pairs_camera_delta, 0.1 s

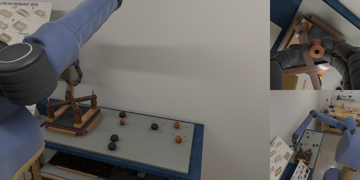R -404 -52 1444, -1 91 42, 98 -8 19, 21, tips 0 -22 176, 15 22 178, -15 22 178. Base. Camera 801, 1 -91 -41

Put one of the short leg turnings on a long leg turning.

position x=-32 y=-7 z=-17 rotation rx=-0.2 ry=+0.0 rz=-0.1 grip=-15 thumb thumb_x=+0 thumb_y=+10 thumb_z=-4 index index_x=+0 index_y=-8 index_z=-3 middle middle_x=+0 middle_y=-8 middle_z=-3 | base forward=+0 left=+0 turn_left=+0.0
